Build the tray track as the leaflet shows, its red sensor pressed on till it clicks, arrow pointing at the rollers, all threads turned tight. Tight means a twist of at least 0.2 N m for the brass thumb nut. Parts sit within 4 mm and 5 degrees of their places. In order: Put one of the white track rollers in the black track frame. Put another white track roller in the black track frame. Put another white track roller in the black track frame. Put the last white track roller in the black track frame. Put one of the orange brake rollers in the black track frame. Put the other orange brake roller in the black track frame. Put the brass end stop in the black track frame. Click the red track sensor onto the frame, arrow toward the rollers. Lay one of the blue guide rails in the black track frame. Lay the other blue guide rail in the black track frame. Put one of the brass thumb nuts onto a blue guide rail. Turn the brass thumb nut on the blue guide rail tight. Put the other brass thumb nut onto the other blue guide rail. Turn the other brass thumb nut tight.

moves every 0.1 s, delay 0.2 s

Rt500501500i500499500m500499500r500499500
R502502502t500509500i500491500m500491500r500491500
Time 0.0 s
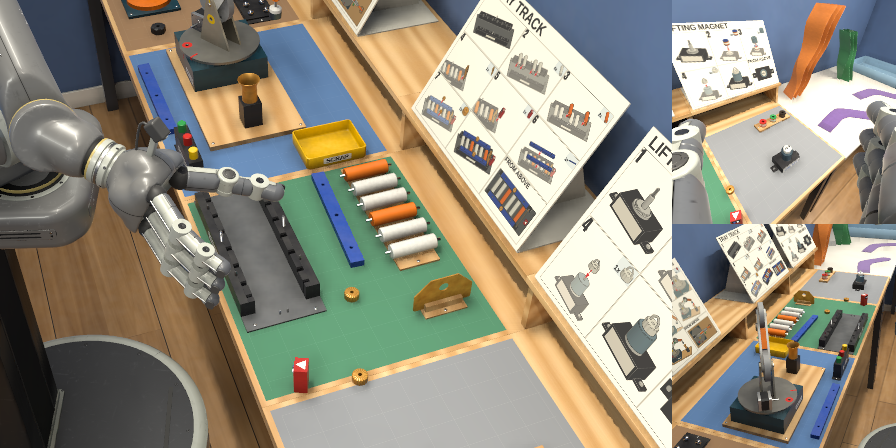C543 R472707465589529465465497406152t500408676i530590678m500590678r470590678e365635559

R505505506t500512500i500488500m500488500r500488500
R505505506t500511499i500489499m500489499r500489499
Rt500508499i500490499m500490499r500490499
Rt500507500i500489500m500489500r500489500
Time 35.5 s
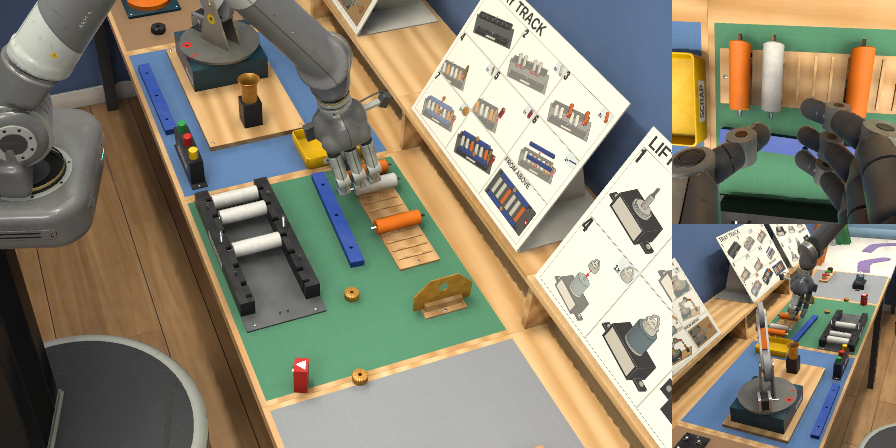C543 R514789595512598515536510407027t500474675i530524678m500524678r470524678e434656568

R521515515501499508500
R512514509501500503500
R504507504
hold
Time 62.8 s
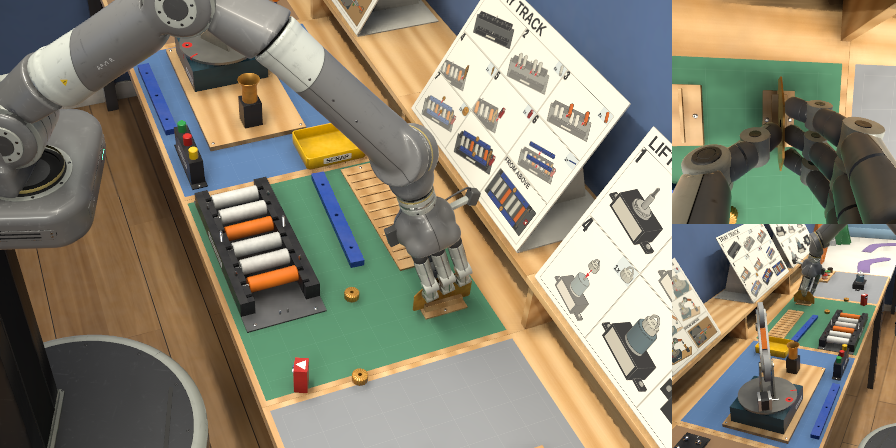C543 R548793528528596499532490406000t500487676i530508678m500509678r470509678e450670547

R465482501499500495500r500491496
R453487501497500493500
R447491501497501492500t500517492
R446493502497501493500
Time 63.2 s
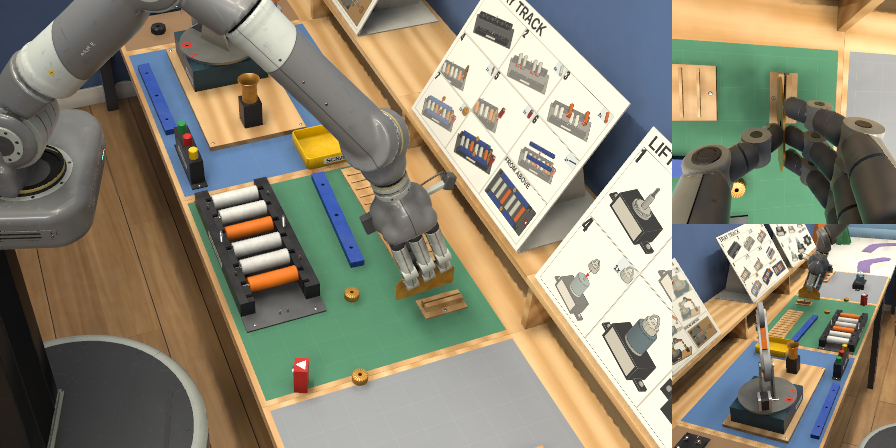C543 R533785528535594496531484406000t500488675i530507678m500508678r470509678e436656548

R445494501
R445495501499500502500
R446496500501500505500
R447497500502500507500
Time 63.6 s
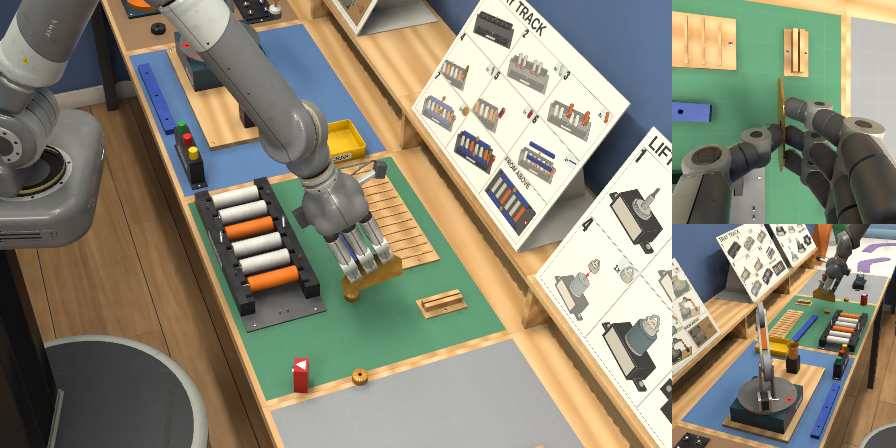C543 R509782529541591493530479407000t500488675i530507678m500508678r470509678e418645549

R447498500503500509500
R449500500504500509500
R457503500504500507500
R467506500
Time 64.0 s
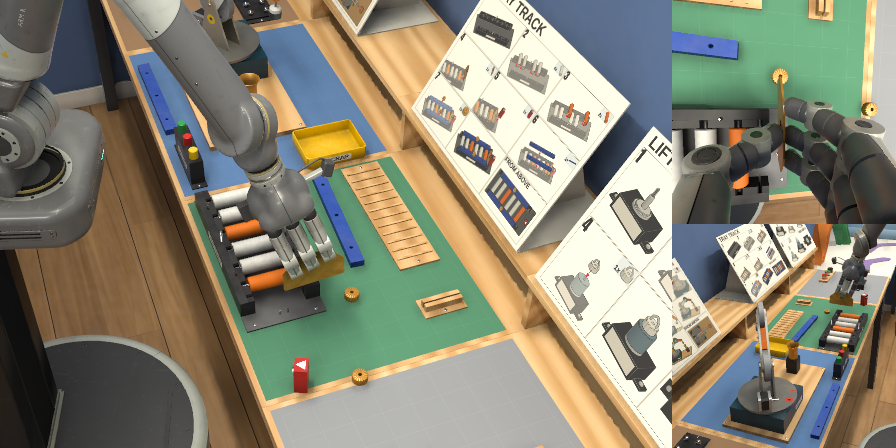C543 R486781529532595497531486406000t500488675i530507678m500508678r470509678e404639548

R482505500
hold
hold
hold
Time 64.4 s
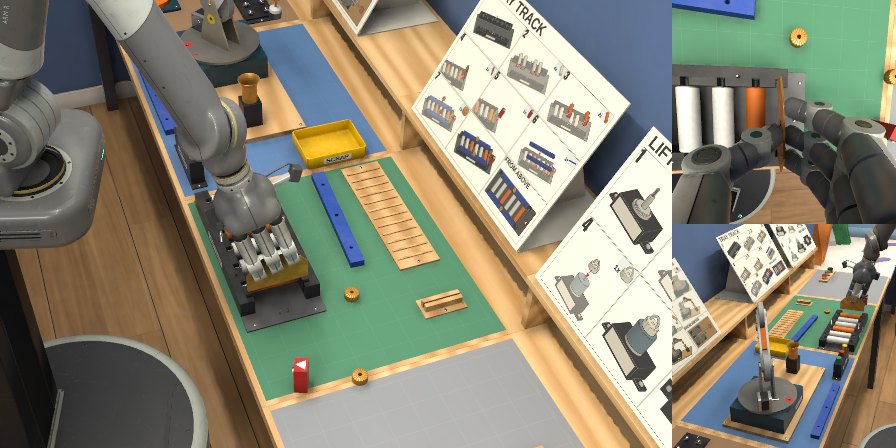C543 R477783529529596498532489406000t500488675i530507678m500508678r470509678e400638548

R500505500501501501500
R500510500501502501500
R500514500
R500515500
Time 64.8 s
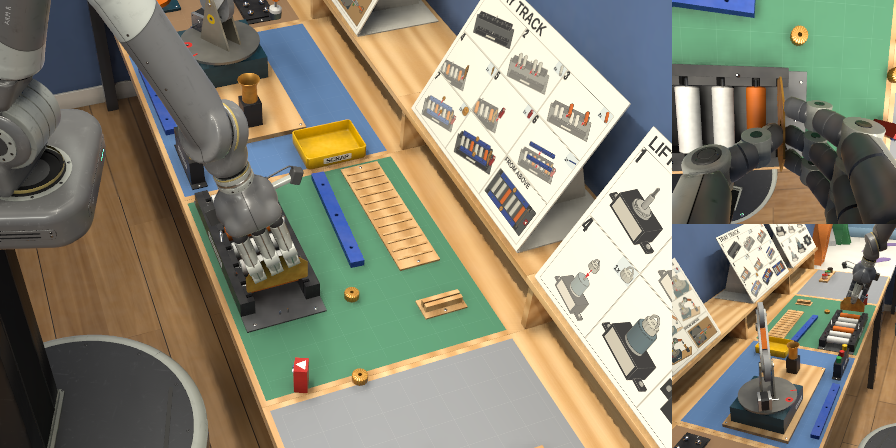C543 R477786529528596499530490405000t500488675i530507678m500508678r470509678e403639547

R499515500
R500514500
R500511500
R500508501
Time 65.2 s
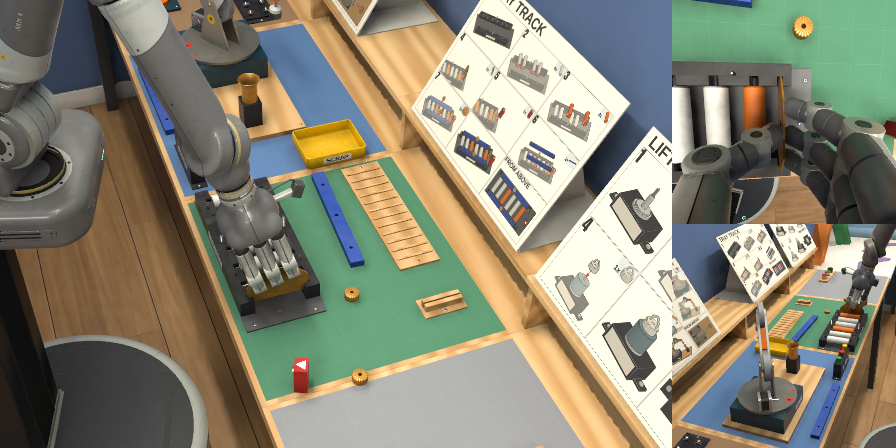C543 R477792529527596499530490405000t500488675i530507678m500508678r470509678e407641545

R500504500
hold
hold
Rt500513494i500493497m500493497r500493497
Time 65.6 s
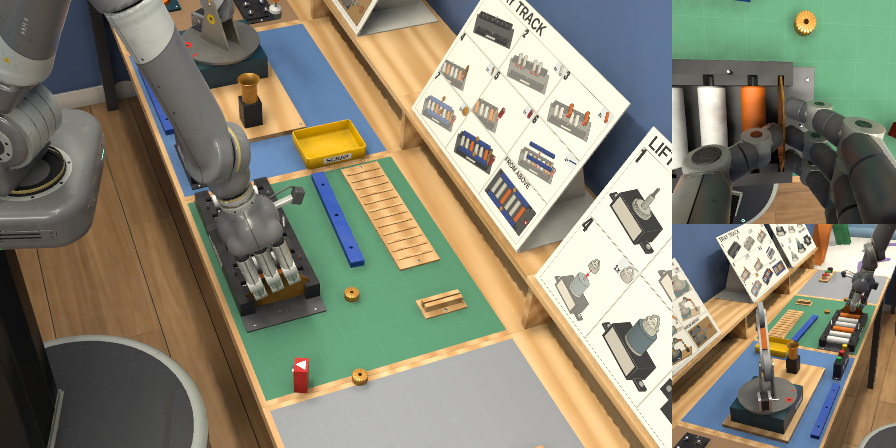C543 R477794529528596499530490405000t500488675i530507678m500508678r470509678e411642543

Rt500504498i500498499m500498499r500498499
Rt500499500i500501500m500501500r500501500
Rt500498500i500502500m500502500r500502500
Rt500497500i500503500m500503500r500503500
Rt500496500i500504500m500504500r500504500
Rt500492500i500509500m500508500r500507500
R500500500t500495500
Rr500505500
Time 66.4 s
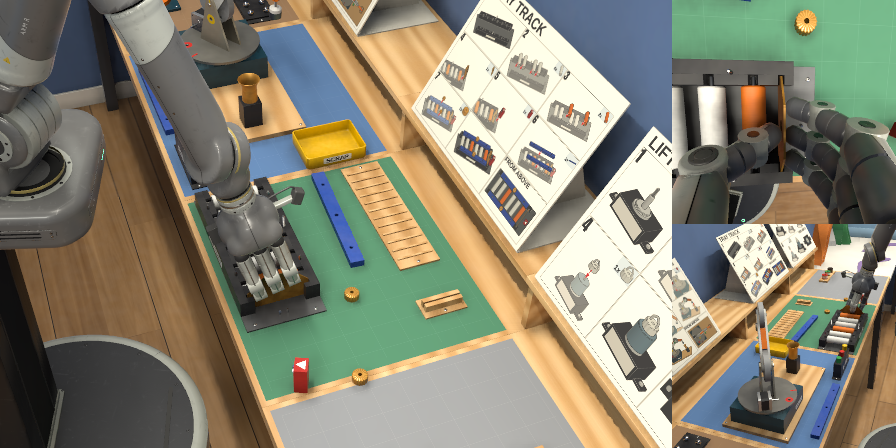C543 R477795529528596499530490405005t500484675i530511678m500512678r470513678e411642543

hold
R500499500
R500492500
R500485500
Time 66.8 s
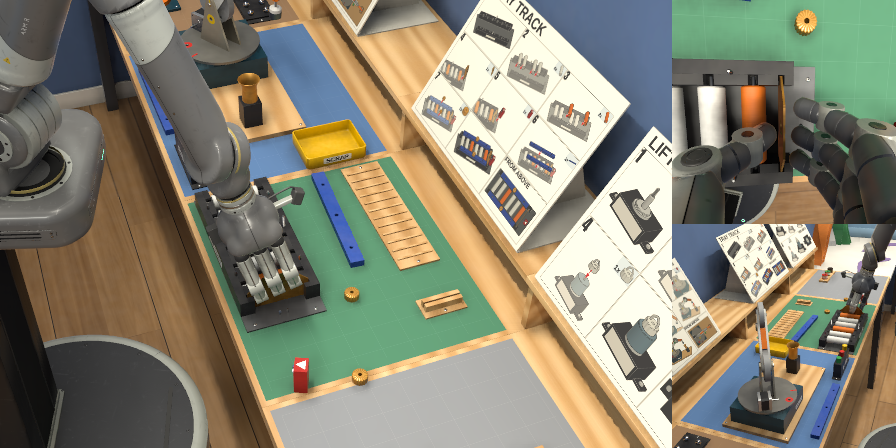C543 R477795529528596499530490405015t500480675i530518678m500518678r470518678e411642543

R500482500
R500483500
R500490499
R500497500
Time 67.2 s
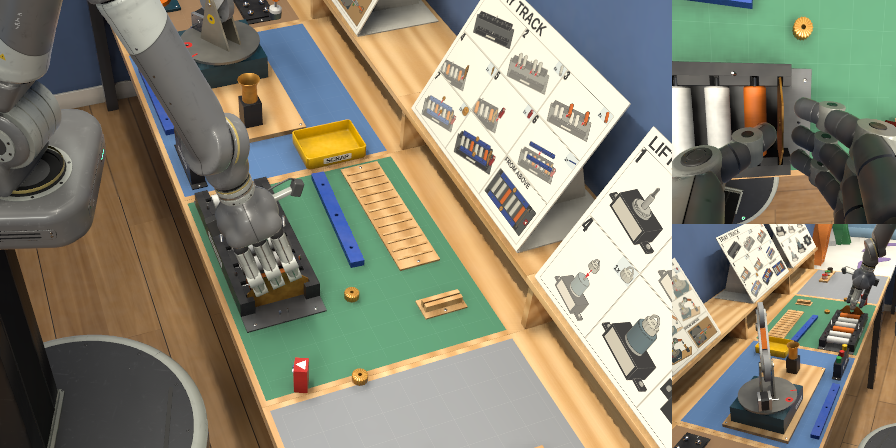C543 R477788529528596499530490405015t500480675i530518678m500518678r470518678e404639547

R500500500
hold
Rt500499501i500501501m500501501r500501501
Rt500489505i500515504m500511504r500514504
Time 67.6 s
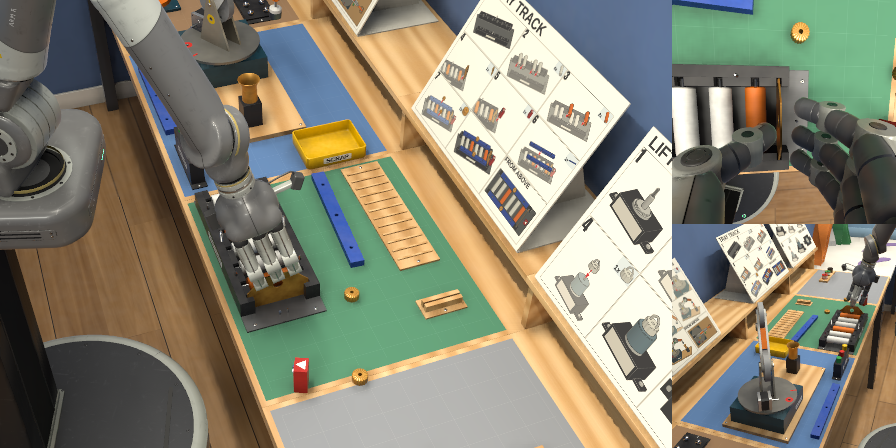C543 R477787529528596499530490405015t500480675i530518678m500518678r470518678e403639547

Rt500469508i500548506m500534507r500548506
Rt500443504i500580494m500557503r500580494
Rt500437497i500587478m500560497r500588478
Rt500452493i500562475m500543493r500562475
Rt500474493m500522494
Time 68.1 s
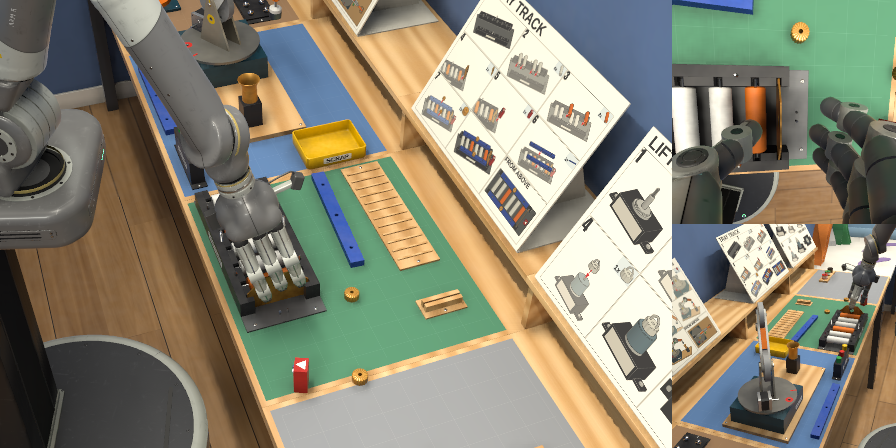C543 R477787529528596499530490405090t500445684i530576683m500558685r470576683e404639547

Rt500488495i500514489r500512490
Rr500506495
R501499498t500501499i500503497m500497500
R504493488499502501500t500510500m500489500
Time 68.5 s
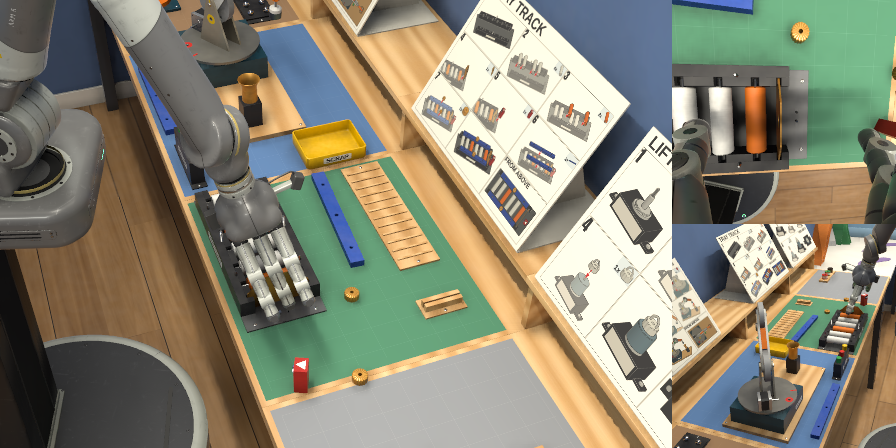C543 R477787529528596499530490405152t500410677i530622659m500590678r470622660e403639547

R507488475498505502500t500511500m500489500
R510487464497508500500t500511499m500490499
R512489455495510497500t500508499m500490499
R513492451496511498500t500507499m500489499
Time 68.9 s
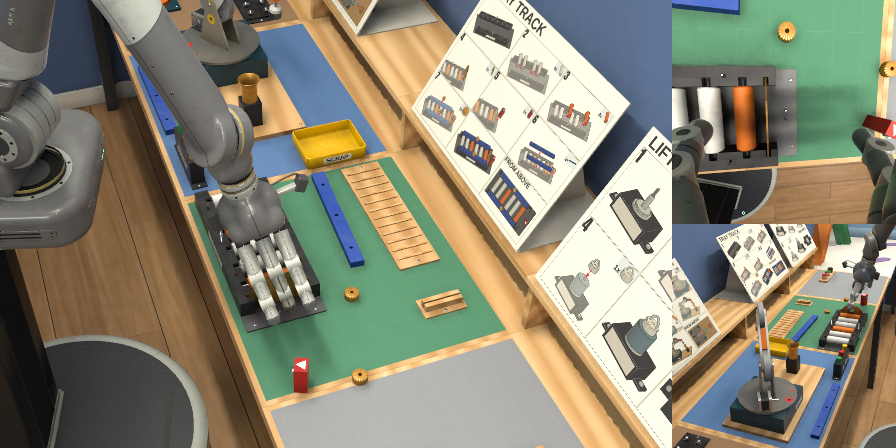C543 R478784524526596496527489404140t500417677i530622660m500580679r470625657e403639547

R514495452498512501500t500506500m500488500
R513499456501511507500t500506500m500488500
R512502461503509512500t500507500m500487500e534515487
R512507466503507515500t500508500m500488500e540521485
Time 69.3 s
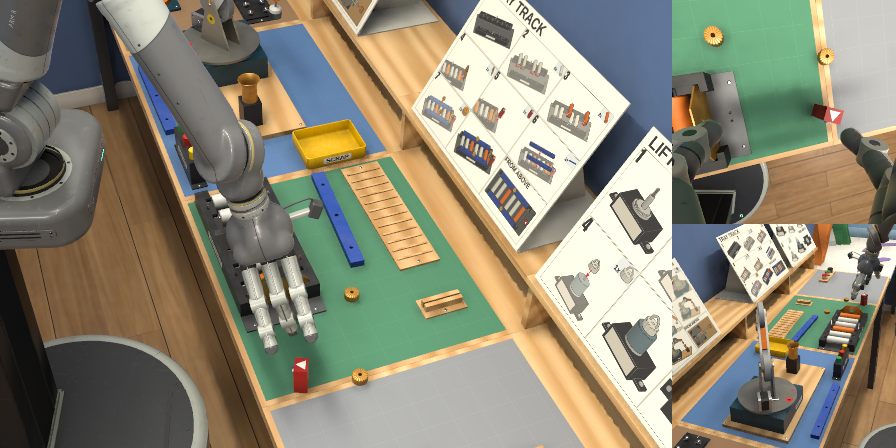C543 R484780503526596488511485402119t500426676i530622660m500568678r470625657e408641545

R511512470503506515500t500508500m500488500
R508519479502505510500t500509500m500488500
R504522488500503505500t500509500m500488500
R501514495499501502500t500510500m500488500
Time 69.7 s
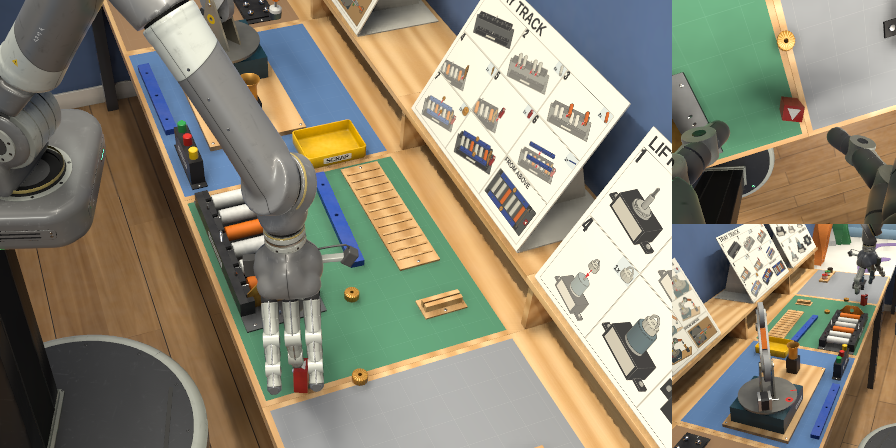C543 R489784486503600492500492400095t500434676i530622660m500552678r470625657e428652537

Rt500510500m500488500
Rt500510500m500488500
R499500500t500509500m500490500
Rt500511500m500495500
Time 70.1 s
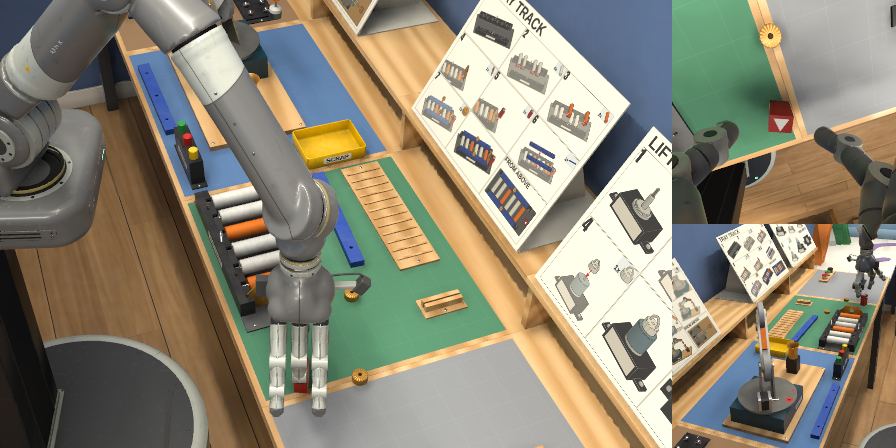C543 R489789484499600492499492400071t500444676i530622660m500538678r470625657e432655536

Rt500512500m500497500
Rt500512499m500498500
Rt500512499
Rt500501500i500503497m500498500
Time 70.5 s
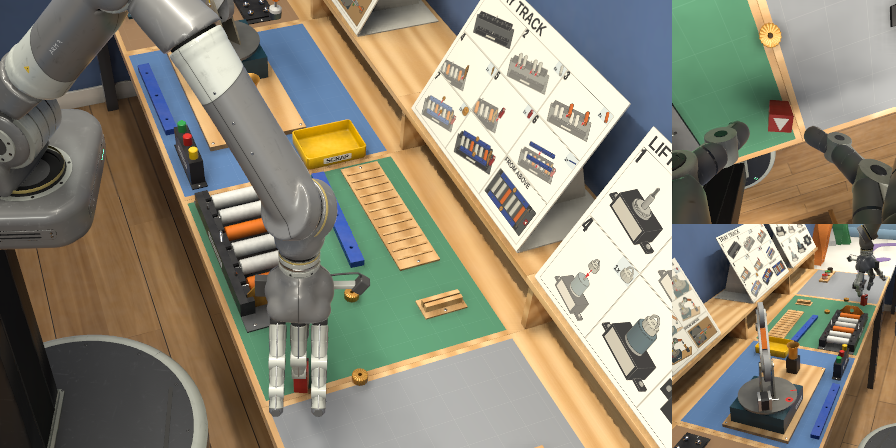C543 R489789484500600491499491400052t500456676i530622660m500531678r470625657e432655536

Rt500505499i500501499m500490498r500498502
Rt500503500i500503497m500500501r500500499
Rt500505500m500502500
R500501500501501500500m500505501r500501499
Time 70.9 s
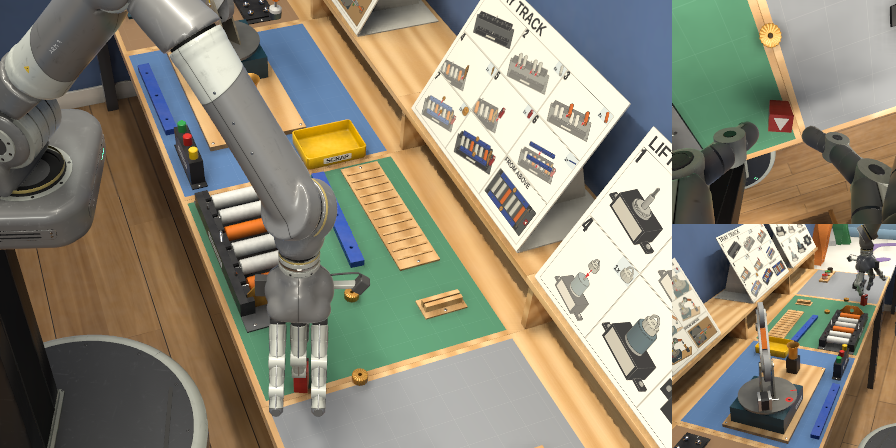C543 R489789484500600491499491400040t500463676i530621661m500525677r470624658e432655536

R500504500501504500500t500501500m500499499
R500508500500505500500t500506499i500501499m500488497r500501499
R501513500500503500500t500501500i500504496m500498500r500503497
R500516500t500502500i500505496m500504501r500504496
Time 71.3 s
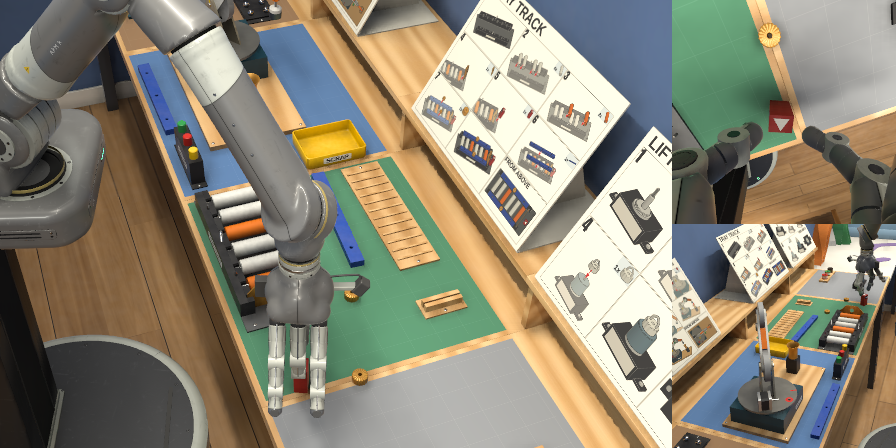C543 R489790484499600492496492400039t500466676i530621661m500529678r470621660e432655536

R500516500i500505496r500505496
R499512501i500505496m500505501
Rr500504496
Ri500501499r500501499
